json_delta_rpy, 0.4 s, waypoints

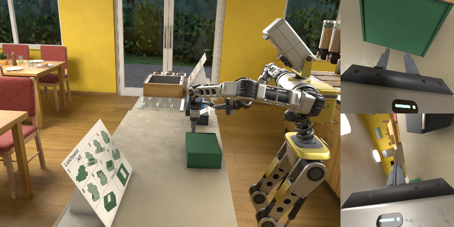R 413 -362 153, 98 10 -17, -17 -2 -99, 0. L 546 57 176, 1 -14 -99, -8 99 -14, 40. Base. Camera 551 1459 762, 8 -94 -34, -100 -9 3

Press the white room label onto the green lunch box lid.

{"right": {"position": {"x": 11.6, "y": 91.5, "z": 0.0}, "rotation": {"roll": -0.2, "pitch": -0.1, "yaw": -1.1}}, "left": {"position": {"x": -10.0, "y": -43.1, "z": 6.0}, "rotation": {"roll": 8.0, "pitch": 0.8, "yaw": 0.0}}, "base": {"forward": 0.5, "left": 0.0, "turn_left": 0.0}}
